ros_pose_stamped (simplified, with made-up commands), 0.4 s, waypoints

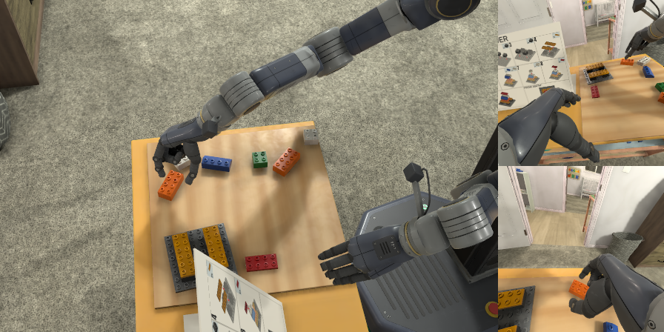R 681 -190 80, 29 32 -90, 78 -62 2, 28, tips 15 16 124, 15 75 125, 7 44 74, -10 40 65, -21 39 59. L 430 120 119, 1 -43 -91, -100 -1 0, 96, tips 15 12 123, 21 -106 124, 4 -106 125, -13 -107 122, -28 -104 102. Base. Camera 799 536 1103, -21 -55 -81, -93 37 0
right_pose: {position: {x: 0.6807, y: -0.1901, z: 0.0796}, orientation: {x: -0.877, y: -0.425, z: -0.205, w: 0.086}}
right_gripper: {position: 0.0284}
right_thumb: {thumb_x: 0.0151, thumb_y: 0.0159, thumb_z: 0.1241}
right_index: {index_x: 0.0152, index_y: 0.0748, index_z: 0.1252}
right_middle: {middle_x: 0.0066, middle_y: 0.0438, middle_z: 0.0736}
right_ring: {ring_x: -0.0098, ring_y: 0.0399, ring_z: 0.0652}
right_little: {little_x: -0.0213, little_y: 0.0393, little_z: 0.0590}
left_pose: {position: {x: 0.4301, y: 0.1202, z: 0.1192}, orientation: {x: 0.694, y: -0.686, z: 0.155, w: 0.153}}
left_gripper: {position: 0.0960}
left_thumb: {thumb_x: 0.0150, thumb_y: 0.0120, thumb_z: 0.1231}
left_index: {index_x: 0.0211, index_y: -0.1057, index_z: 0.1242}
left_middle: {middle_x: 0.0040, middle_y: -0.1062, middle_z: 0.1253}
left_ring: {ring_x: -0.0126, ring_y: -0.1069, ring_z: 0.1215}
left_little: {little_x: -0.0282, little_y: -0.1044, little_z: 0.1022}
base: {forward: 0.0000, left: 0.0000, turn_left: 0.000}

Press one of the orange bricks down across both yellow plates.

right_pose: {position: {x: 0.6848, y: -0.2175, z: 0.0556}, orientation: {x: -0.891, y: -0.383, z: -0.224, w: 0.093}}
right_gripper: {position: 0.0293}
right_thumb: {thumb_x: 0.0150, thumb_y: 0.0153, thumb_z: 0.1247}
right_index: {index_x: 0.0152, index_y: 0.0776, index_z: 0.1257}
right_middle: {middle_x: 0.0066, middle_y: 0.0430, middle_z: 0.0741}
right_ring: {ring_x: -0.0096, ring_y: 0.0401, ring_z: 0.0652}
right_little: {little_x: -0.0212, little_y: 0.0393, little_z: 0.0594}
base: {forward: 0.0003, left: 0.0004, turn_left: 0.000}
